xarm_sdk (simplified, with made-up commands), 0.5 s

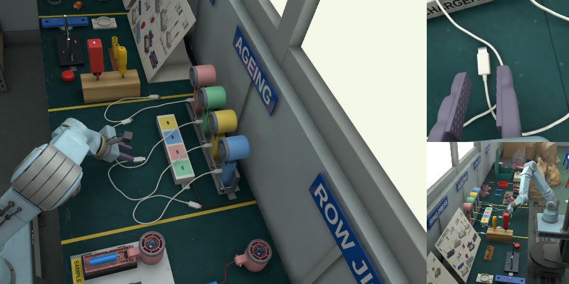R 491 217 60, 76 -1 -65, -2 -100 -1, 27. Base. Camera 365 -483 1033, 31 56 -77, 94 -30 16
arm.set_servo_cartesian([490.9, 216.8, 60.0, -178.9, -49.8, -1.9])
arm.set_gripper_position(322)
base.move(0.0, 0.0, 0.0)

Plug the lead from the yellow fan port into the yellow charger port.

arm.set_servo_cartesian([516.7, 230.1, 21.0, -179.2, -49.4, -4.6])
